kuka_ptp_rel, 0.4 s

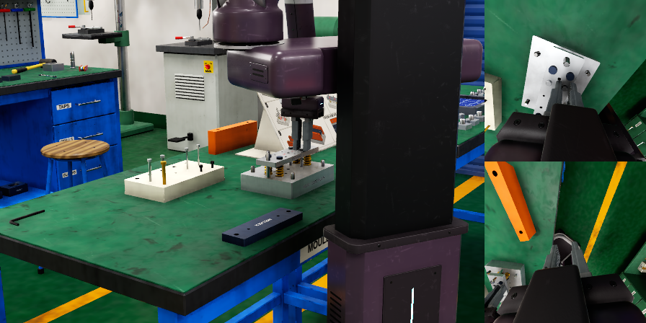R joints 45 33 35 91 1 20 -7, 329 -453 179, 1 0 -100, -63 -78 -1, 26. L joints -42 55 28 75 -2 21 -5, 377 -93 96, 1 1 -100, -76 -65 -2, 16. Torso joints 903. Base. Camera -1123 713 487, 89 -38 -25, -40 -92 -2

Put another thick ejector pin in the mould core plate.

R: PTP_REL {A1 -0.04, A2 -0.04, A3 0.01, A4 0.05, A5 -0.04, A6 -0.02, A7 0.08}
L: PTP_REL {A1 1.09, A2 -5.07, A3 0.48, A4 3.87, A5 0.09, A6 0.75, A7 -1.19}
L: GRIP(23.6)
